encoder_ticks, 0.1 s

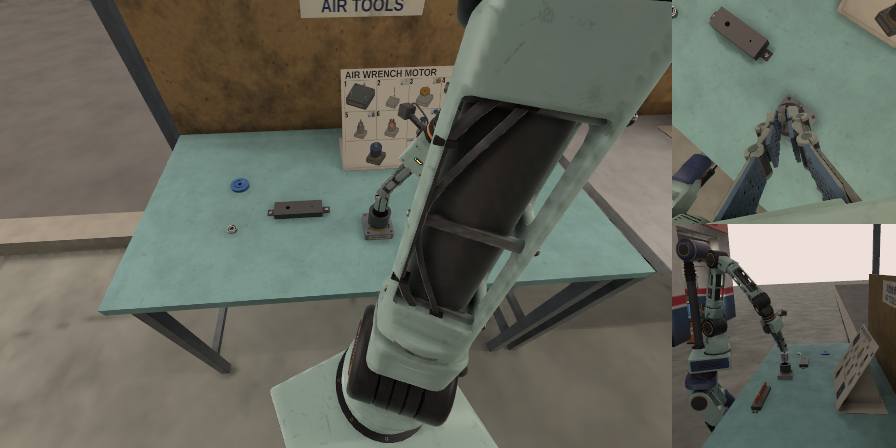R joints 42 7 -8 124 35 50 76, 370 -214 164, 37 22 -90, 52 -86 0, 11. Torso joints 344. Camera -11 102 624, 57 -27 -78, -43 -90 0
2525,2130,1959,3460,2445,2619,2916,11,344

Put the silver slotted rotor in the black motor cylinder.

2527,2139,1959,3474,2459,2599,2900,0,344
